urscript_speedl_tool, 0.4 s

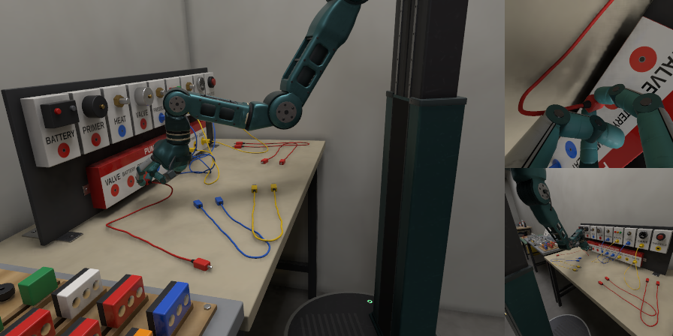R -296 310 905, -68 71 21, -68 -71 20, 23, tips 0 27 114, 14 8 151, -14 8 151. Base. Camera 372, -1 30 95, 100 5 0

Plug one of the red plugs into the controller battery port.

speedl(in_tool([-0.002, 0.012, 0.016, -0.03, 0.00, 0.01]), a=5)
rq_move(241)
set_thumb([0.000, 0.000, 0.000])
set_index([0.000, 0.000, 0.000])
set_middle([0.000, 0.000, 0.000])
set_base([0.000, 0.000, 0.000])
